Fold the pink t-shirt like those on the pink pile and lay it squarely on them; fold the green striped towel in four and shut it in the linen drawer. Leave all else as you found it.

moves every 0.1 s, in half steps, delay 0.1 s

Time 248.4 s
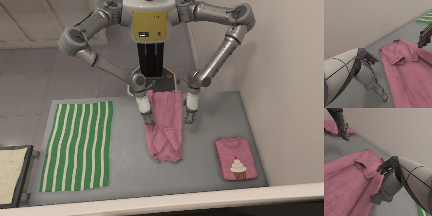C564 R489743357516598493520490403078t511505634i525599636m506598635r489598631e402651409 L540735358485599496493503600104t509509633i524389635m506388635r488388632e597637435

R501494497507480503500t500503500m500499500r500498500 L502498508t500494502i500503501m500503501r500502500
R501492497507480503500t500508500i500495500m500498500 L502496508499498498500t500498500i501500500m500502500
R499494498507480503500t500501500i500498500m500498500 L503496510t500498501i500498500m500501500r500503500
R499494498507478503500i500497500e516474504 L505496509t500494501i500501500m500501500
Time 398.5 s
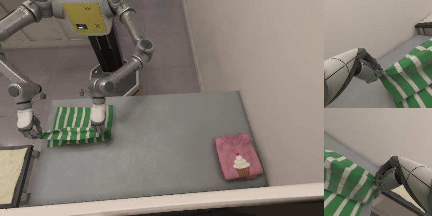C564 R346727324507596474507474404000t518548631i523563635m506561635r489557632e281670428 L423726330497596473492526596000t519448631i524437637m505443635r489447632e481688435

R499524536t502525487 L500524538t502476487
R500526535t502525487 L500524538t502476487
R500528535t502525487 L500530538t502476487
R499532536t502525487 L500534538t502476487
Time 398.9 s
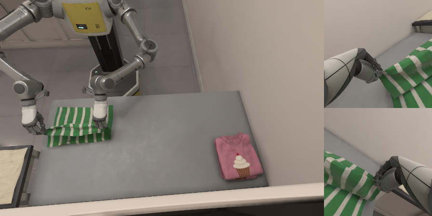C564 R346732331507596474507474404000t518548631i523563635m506561635r489557632e276672430 L423731338497596473492526596000t519448631i524437637m505443635r489447632e486692437

R500534535t502525487 L500536535t502476487
R499538533t502525487 L500538535t502476487
R500536531t502525487e492520502 L501538532t502476487
R499536529t502525487 L499538529t502476487
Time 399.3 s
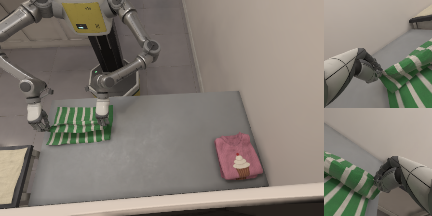C564 R346739338507596474507474404000t518548631i523563635m506561635r489557632e273677431 L423738345497596473492526596000t519448631i524437637m505443635r489447632e490696440

R499534526t502525487 L499536526t502476487e501528506
R500536523t502525487 L500536523t502476487
R499532522t502525487 L501534521t502476487
R499528517t502525487 L501530518t502476487
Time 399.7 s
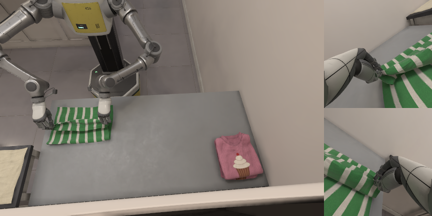C564 R346747343507596474507474404000t518548631i523563635m506561635r489557632e271682433 L422746350497596474492526596000t519448631i524437637m505443635r489447632e492701443

R499526517t502525487 L500530519t502476487
R499524514t502525487e503516498 L499526514t502476487
R500520512t502525487e505510497 L500524512t502476487
R502518511t502525487 L501520509t502476487
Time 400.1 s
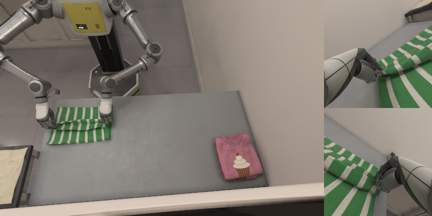C564 R345753346507596474507474404000t518548631i523563635m506561635r489557632e270685434 L422752353497596474492526596000t519448631i524437637m505443635r489447632e493704444

R501514509t502525487 L500512507t502476487
Rt502525487 L499506505t502476487
Rt502525487 Lt502476487
Rt502525487 Lt502476487
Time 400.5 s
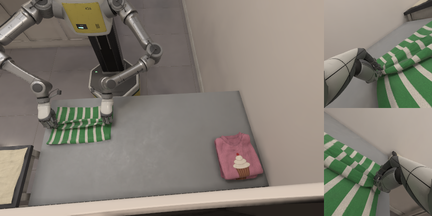C564 R345756347507596474507474404000t518548631i523563635m506561635r489557632e270687434 L422756354497596474492526596000t519448631i524437637m505443635r489447632e493706445

Rt502525487 Lt502476487
Rt502525487 Lt502476487
Rt502525487 Lt502476487
Rt502525487 Lt502476487
R501494502t502525487 L501494502t502476487
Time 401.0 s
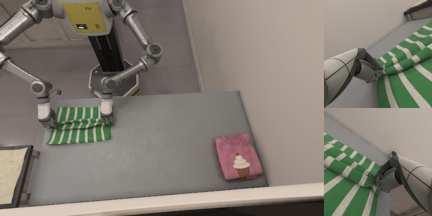C564 R345756347507596474507474404000t518548631i523563635m506561635r489557632e270687434 L422756354497596474492526596000t519448631i524437637m505443635r489447632e493706445

R501486502t502525487 L501486502t502476487
R501476502t502525487 L500478500t502476487
R501470502t502525487 L502470499t502476487
R500466500t502525487 L501466497t502476487
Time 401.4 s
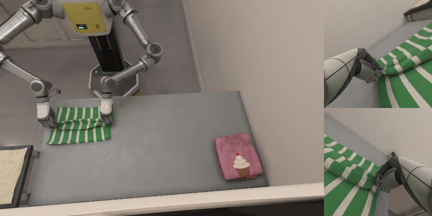C564 R346753347507596474507474404000t518548631i523563635m506561635r489557632e270686434 L422753354497596474493526596000t519448631i524437637m505443635r489447632e493705445

R499464498t502525487 L502462496t502476487
R501458497t502525487 L501460495t502476487
R502456496t502525487 L502454492t502476487
R503452493t502525487e509466495 L501454490t502476487
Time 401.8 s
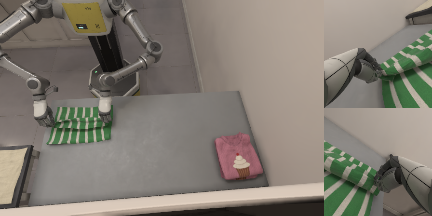C564 R346746346507596474507474404000t518548631i523563635m506561635r489557632e269681434 L423746352497596474492526596000t519448631i524437637m505443635r489447632e493700444

R501450490t502525487 L502450487t502476487e492482491
R501450486t502525487 L501448483t502476487
R499450479t502525487 L501450478t502476487
R501446471t502525487 L500446469t502476487
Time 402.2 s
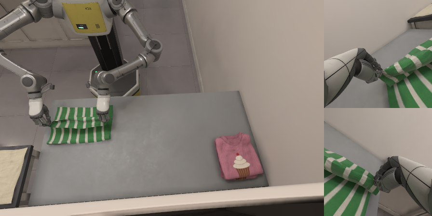C564 R346736343507596474507474404000t518548631i523563635m506561635r489557632e270675434 L423736349497596474492526596000t519448631i524437637m505443635r489447632e492696442

R501448467t502525487 L503448466t502476487
R500450462t502525487 L500448462t502476487
R500452458t502525487e532474483 L501452460t502476487
R502456457t502525487e533474485 L502456457t502476487
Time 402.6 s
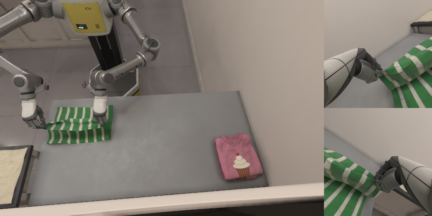C564 R346726336507596475507474404000t518548631i523563635m506561635r489557632e273669432 L423726341497597474493526596000t519448631i524437637m505443635r489447632e489690439

R503460458t502525487 L503458458t502476487
R501464460t502525487 L501466460t502476487
R501466460t502525487 L501466460t502476487
R501470460t502525487 L501472460t502476487
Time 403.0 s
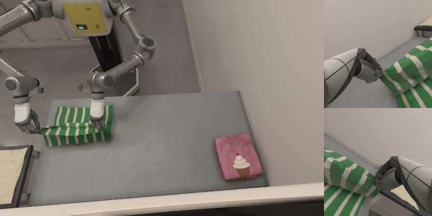C564 R346719327507596475507474404000t518548631i523563635m506561635r489557632e278664430 L423718332497597474492525596000t519448631i524437637m505443635r489447632e483685435

R501474460t502525487 L502472461t502476487
R500476462t502525487 L500476462t502476487
R501480467t502525487 L501480464t502476487
R500484469t502525487 L502484468t502476487
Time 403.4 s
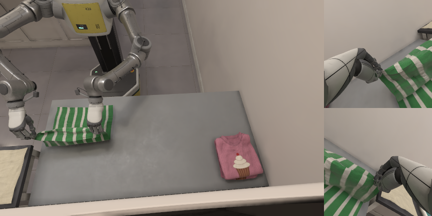C564 R346714318507597475508474404000t518548631i523563635m506561635r489557632e285663427 L423714324497597474493525596000t519448631i524437637m505443635r489447632e476682432

R502486473t502525487 L501484471t502476487
R503486477t502525487 L500488477t502476487
R500488481t502525487e530498488 L501490483t502476487
R500492488t502525487 L501492490t502476487
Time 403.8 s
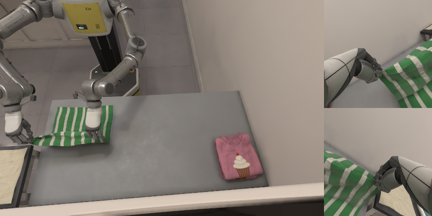C564 R347712312507596475507474404000t518548631i523563635m506561635r489557632e290663425 L424711317497597474493525596000t519448631i524437637m505443635r489447632e470680430

Rt502525487 Lt502476487
Rt502525487 Lt502476487
Rt502525487 Lt502476487
Rt502525487 Lt502476487
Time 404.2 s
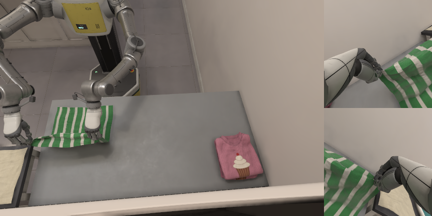C564 R347711311507596474507474404000t518548631i523563635m506561635r489557632e292662424 L424711316497596474493526596000t519448631i524437637m505443635r489447632e468679429

Rt502525487 Lt502476487
Rt502525487 Lt502476487
Rt502525487 Lt502476487
Rt502525487 Lt502476487
Rt502525487 Lt502476487
Rt502525487 Lt502476487
R501500502t502525487 L501500502t502476487
R500506500t502525487 L500506500t502476487
R500512500t502525487 L500512500t502476487
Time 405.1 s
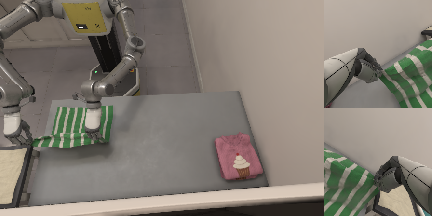C564 R347712311507596474507474404000t518548631i523563635m506561635r489557632e292662424 L424711316497596474493526596000t519448631i524437637m505443635r489447632e468679429

R500516500t502525487 L500516500t502476487
R498516501t502525487 L501516502t502476487
R499516503t502525487 L500516504t502476487
R498516508t502525487 L501516509t502476487
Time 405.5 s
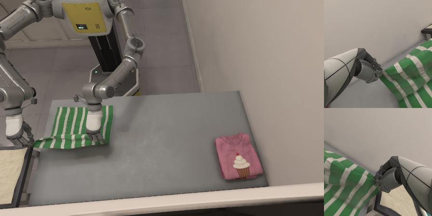C564 R346715310507596474507474404000t518548631i523563635m506561635r489557632e292664423 L424715315497596474492526596000t519448631i524437637m505443635r489447632e468681429

R500516516t502525487 L500514516t502476487
R498514524t502525487 L501514525t502476487
R500512535t502525487 L501514537t502476487e520524506
R499514540t502525487 L498514543t502476487e529526513
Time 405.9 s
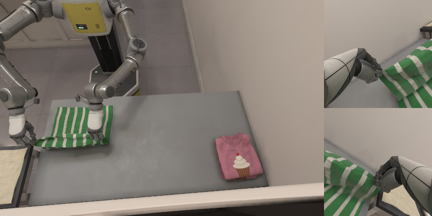C564 R346719313507596474507474404000t518548631i523563635m506561635r489557632e290666424 L424718319497596474492526596000t519448631i524437637m505443635r489447632e471683430

R499516545t502525487 L499516545t502476487e528518511
R498518543t502525487 L500516542t502476487e525512510
R499518540t502525487 L502520541t502476487e523518511
R501522539t502525487 L499522540t502476487e521518511
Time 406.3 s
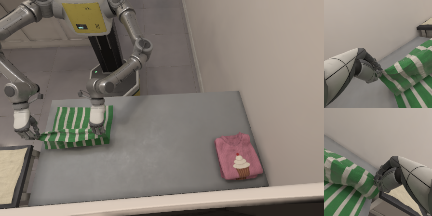C564 R346722321507596474507473404000t518548631i523563635m506561635r489557632e283667427 L423722327497596473492526596000t519448631i524437637m505443635r489447632e478686433

R501526539t502525487 L499524540t502476487
R501526539t502525487 L499526540t502476487
R498526539t502525487 L501526539t502476487
R500528538t502525487e487514506 L501528539t502476487
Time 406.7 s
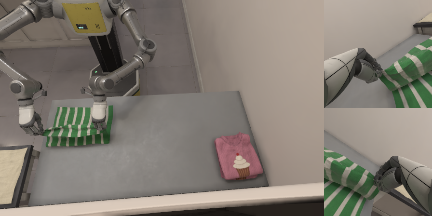C564 R346728329507596474507474404000t518548631i523563635m506561635r489557632e278670429 L423727335497596473492526596000t519448631i524437637m505443635r489447632e484690436

R499530536t502525487e490514503 L500530538t502476487
R500532535t502525487 L500530535t502476487
R500532535t502525487 L500534535t502476487
R499534533t502525487 L499534533t502476487
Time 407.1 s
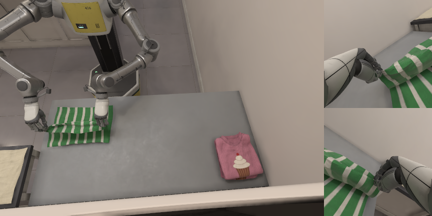C564 R346734336507596474507474404000t518548631i523563635m506561635r489557632e274673431 L423734342497596473492526596000t519448631i524437637m505443635r489447632e488692439

R499534529t502525487 L500534531t502476487
R498534527t502525487 L501532528t502476487
R499532526t502525487 L501534528t502476487e505530509
R500532523t502525487 L500532523t502476487
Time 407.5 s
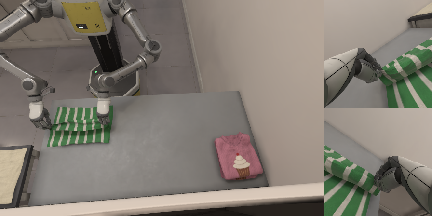C564 R346741342507596474507474404000t518548631i523563635m506561635r489557632e271677432 L423741348497596474492526596000t519448631i524437637m505443635r489447632e491696441

R501530521t502525487e501516497 L499532522t502476487
R500528519t502525487 L500528516t502476487
R499526517t502525487 L500528516t502476487
R499526514t502525487 L500526516t502476487
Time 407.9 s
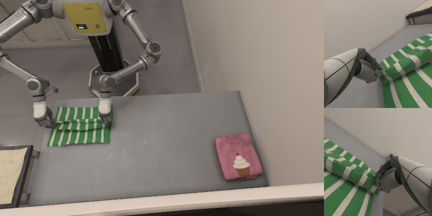C564 R345748345507596474507474404000t518548631i523563635m506561635r489557632e270681433 L423748351497596474492526596000t519448631i524437637m505443635r489447632e493701443

R501524513t502525487 L499526514t502476487
R500522512t502525487 L500522512t502476487
R501518509t502525487 L501520509t502476487
R501516509t502525487 L500516507t502476487
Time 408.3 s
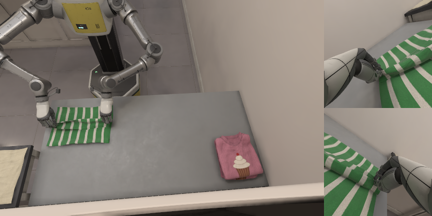C564 R345753347507596474507474404000t518548631i523563635m506561635r489557632e269685434 L423753354497596474492526596000t519448631i524437637m505443635r489447632e493704444

R500514507t502525487 L500514507t502476487
R499510505t502525487 L501510506t502476487
Rt502525487 L502506503t502476487
Rt502525487 Lt502476487
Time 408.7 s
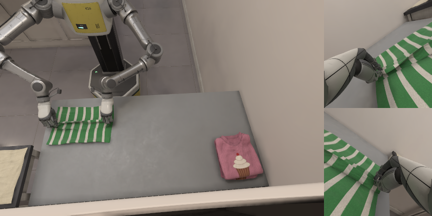C564 R345756348507596474507474404000t518548631i523563635m506561635r489557632e269687434 L423756355497596474493526596000t519448631i524437637m505443635r489447632e493706445

Rt502525487 Lt502476487
Rt502525487 Lt502476487
Rt502523489i499482493m500490496 Lt502478488i497523490m501508496
Rt501512495i500488496m500494498r500502500 Lt500490495i498516494m501504498r500496500
R501498502503500501500t499496501i500498500m500501500r500506500 L501498502502500499500t498505501i499506497m501498500r500492500
Rt497485504i500504501m500508502r500507500 L501496502503500501500t497514503i499499498m501494500r500490500
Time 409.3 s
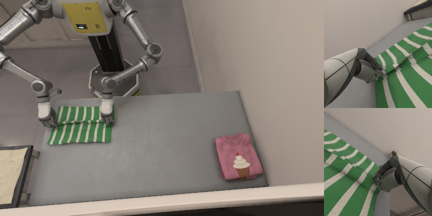C564 R345756348507596474507474404000t519552630i525560634m507557633r489557632e269687434 L423756354497596474493526596000t519448631i526437637m506443635r489446632e493706445

R501496502503500501500i500503501m500506502 L499496503503500501500t497514504i499502499m501495501r500494500
R499496503503500501500t498488502i500506501m500506501r500506500 L501496502503500501500t497515503i499498499m501493500r500494500
R501494502503500501500i500503500m500502500r500503500 L498494501504500500500t499506501m500497500r500497500
R501496502504500500500t498491501i500505500m500505500r500505500 L500494500504500500500t499505500i500494500m500495500r500494500
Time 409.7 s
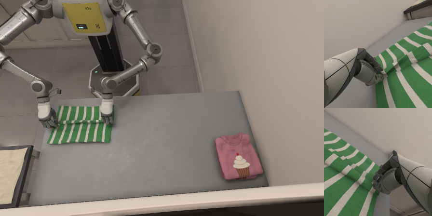C564 R345756348507597477508476403010t516538634i525564636m507565636r489565631e269686434 L423756355497597476492524597009t516463635i525438635m507437635r489437632e493705445

R501496502504500500500t499495501i500501500m500501500r500501500 L500496500504500500500t500499499i501497500m500499500r500498500
R498496501504500500500t499493500i500504500m500504500r500504500 L501496502504500500500t500502499i500496500m500496500r500496500
R500494500505500501500t499496500i500502500m500502500r500502500 L499494503505500501500t500501500i500498500m500498500r500498500
R500494500505500501500t499493499i500505500m500505500r500505500 L499494503505500501500t499505500i500495500m500495500r500495500
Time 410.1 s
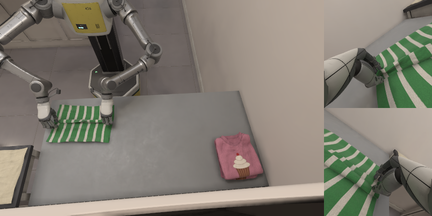C564 R345755348507598480507479403021t515531635i525568636m507568636r489569631e270685433 L423755354497598479493521598017t516466634i525433635m507433635r489432632e492704444

R503492501505500501500t500497500i500502500m500502500r500502500 L500494500505500501500t499503500i500497500m500497500r500497500
R504492500507500500500t500498500i500504500m500504500r500504500 L498494497505500501500t499505500i500495500m500495500r500495500
R506492499507500500500 L495492496507500500500t500502500i500498500m500498500r500498500
R509492499507500500500t500498500i500506500m500506500r500505500 L493490497509500499500t499505500i500495500m500496500r500496500
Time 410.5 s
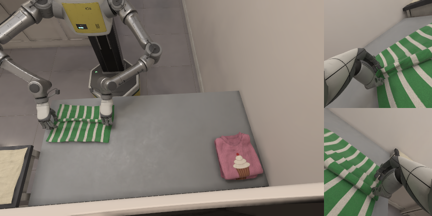C564 R346754348506599484508484402031t514526634i525572635m507572635r489573632e271682433 L422755354496598483492517598026t515470634i525428635m507428635r489427632e492703443

R511492498508500502500t500499500i500502500m500502500r500502500 L491492496509500499500t500503500i500498500m500498500r500498500
R511492498510500501500t499497500i500505500m500505500r500505500e524480485 L491494496508500502500t499505500i500495500m500495500r500495500e485496491
R512494497510500501500t500499500i500501500m500501500r500502500e524482485 L490496495508500502500t500502500i500498500m500498500r500498500e478500487
R512496497507500500500t499496500i500504500m500504500r500505500e522486486 L488496496507500500500t499505500i500495500m500495500r500495500
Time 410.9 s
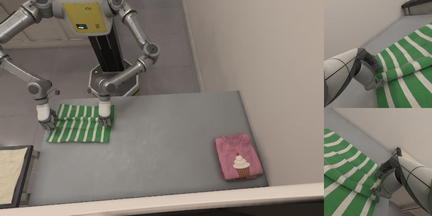C564 R348753348506599490508490401037t514524634i525577636m507577636r489578632e274679431 L421754353496599489492510599035t514475634i525424635m507424635r489423632e489701441

R517498497507500500500t500498500i500501500m500501500r500501500e528492485 L482498494507500500500t500502500i500498500m500498500r500498500
R520498497507500500500t499496500i500504500m500504500r500504500e528496485 L480498494508500502500t499505500i500495500m500495500r500495500
R524500497510500501500t500499500i500501500m500501500r500501500 L477500493510500501500t500502500i500498500m500498500r500498500
R526498496509500499500t499496500i500504500m500504500r500504500 L474498492508500502500t499505500i500495500m500495500r500495500
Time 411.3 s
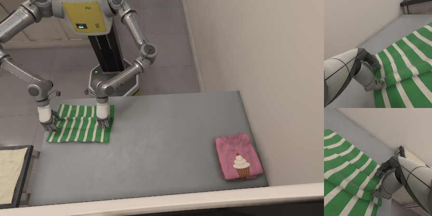C564 R351754347506600496508496400044t514521634i525581636m507581636r489582632e279676428 L418753352495600495492504600043t514479634i525419635m507419635r489419632e484701438

R528498497509500499500t500499500i500501500m500501500r500501500 L473498493508500502500t500502500i500498500m500498500r500498500
R527498498507500500500t499496500i500504500m500504500r500504500 L472500496508500502500t499505500i500496500m500496500r500496500
R529498498507500500500t500499500i500501500m500501500r500501500 L474500495508500502500t500502500i500499500m500499500r500499500
R525500499507500500500t499496500i500504500m500504500r500504500 L476500496505500501500t499505500i500495500m500496500r500495500
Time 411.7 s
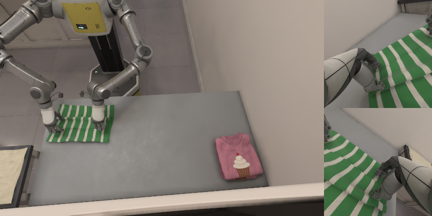C564 R356754346506600503508502400049t513518634i525584636m507584636r489585632e285675425 L412754350494600502492497600052t513483634i525415635m507415635r489415632e478700435

R521502499t500499500i500501500m500501500r500501500 L479500496504500502500t500502500i500498500m500498500r500498500
R513500499504500500500t499496500i500504500m500504500r500504500 L485500498503500501500t499504500i500495500m500495500r500495500
R510502501t500498500i500501500m500501500r500501500 L490500499t500501500i500499500m500498500r500499500
R505502501t499495500i500505500m500504500r500504500 L496502500t499504500i500496500m500496500r500496500
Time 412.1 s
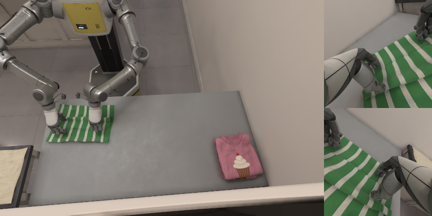C564 R360754346506600507508506401055t513515634i525587636m507587636r489588632e289675424 L408754349493600506492494600059t512487634i525411635m507411635r488411632e473700433

Rt499493500i500507500m500507500r500506500 L498504501500500500500t499505499i500495500m500495500r500495500
R499504503 L499504503
R499506503 L499504503t500503500
R499508503 L501506502
